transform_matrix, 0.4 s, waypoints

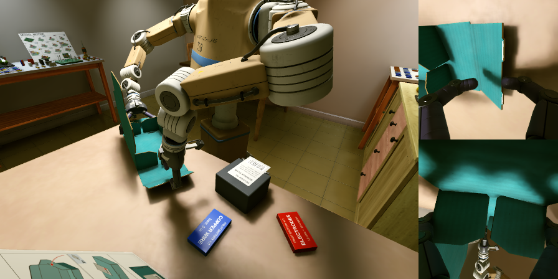R 367 -103 33, 6 83 -56, -99 0 -12, 126, tips 0 -82 139, 0 85 138. L 367 242 51, 6 -32 -95, 3 95 -32, 32, tips 0 27 130, 0 -22 130. Base. Camera 485 678 465, -43 -72 -54, -87 50 2
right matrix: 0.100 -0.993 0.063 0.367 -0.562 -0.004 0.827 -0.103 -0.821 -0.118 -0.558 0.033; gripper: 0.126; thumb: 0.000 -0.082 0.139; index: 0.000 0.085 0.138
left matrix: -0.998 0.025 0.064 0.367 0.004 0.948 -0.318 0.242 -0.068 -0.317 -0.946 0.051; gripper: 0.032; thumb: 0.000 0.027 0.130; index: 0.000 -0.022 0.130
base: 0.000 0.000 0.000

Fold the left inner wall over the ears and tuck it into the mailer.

right matrix: 0.105 -0.992 0.064 0.367 -0.558 -0.005 0.829 -0.097 -0.823 -0.123 -0.555 0.033; thumb: 0.000 -0.054 0.148; index: 0.000 0.034 0.148
left matrix: -0.998 0.033 0.061 0.367 0.005 0.912 -0.409 0.191 -0.069 -0.408 -0.910 0.073; gripper: 0.019; thumb: 0.000 0.018 0.129; index: 0.000 -0.018 0.130
